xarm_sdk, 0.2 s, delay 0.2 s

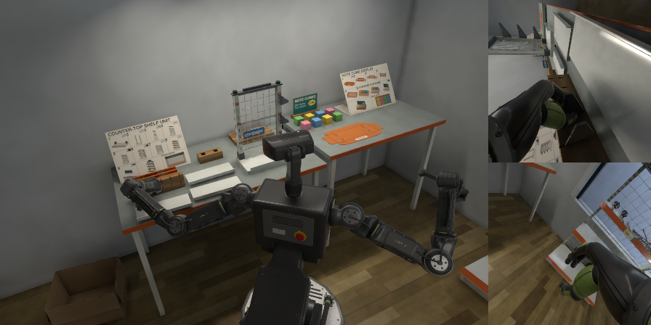R 289 -580 868, 7 -5 -100, 86 -50 8, 42, tips 15 18 124, 24 75 125, 6 75 125, -10 40 66, -21 39 59. L 108 758 791, 51 50 -70, -70 71 0, 0, tips 15 -38 124, 23 -51 126, 6 -51 125, -10 -40 62, -21 -39 56. Base. Camera -976 -238 1798, 78 34 -53, 36 -93 -7
right.set_servo_cartesian([288.7, -579.9, 867.7, 175.2, 0.4, 59.8])
right.set_gripper_position(372)
right.move_thumb(14.6, 18.2, 124.2)
right.move_index(23.8, 75.1, 125.3)
right.move_middle(5.9, 75.2, 125.1)
right.move_ring(-9.8, 40.1, 65.7)
right.move_little(-21.1, 39.5, 59.1)
left.set_servo_cartesian([108.3, 758.3, 791.1, -180.0, 45.3, -135.6])
left.set_gripper_position(0)
left.move_thumb(15.0, -37.5, 123.9)
left.move_index(23.2, -51.2, 125.5)
left.move_middle(6.1, -51.4, 125.4)
left.move_ring(-9.5, -40.1, 61.9)
left.move_little(-20.6, -39.3, 56.0)
base.move(0.0, 0.0, 0.0)

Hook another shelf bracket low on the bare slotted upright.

right.set_servo_cartesian([288.7, -579.9, 867.7, 175.2, 0.3, 59.8])
right.move_thumb(14.7, 17.6, 124.2)
right.move_middle(5.6, 76.0, 125.1)
right.move_ring(-9.8, 40.4, 65.8)
right.move_little(-20.9, 39.5, 59.2)
left.set_servo_cartesian([93.4, 741.8, 807.0, -180.0, 45.4, -135.6])
left.set_gripper_position(3)
left.move_thumb(16.1, -48.5, 120.9)
left.move_index(22.2, -46.1, 123.1)
left.move_middle(5.5, -45.9, 123.0)
left.move_ring(-9.5, -40.1, 58.9)
left.move_little(-20.7, -39.7, 53.1)
base.move(0.1, 0.1, 0.0)
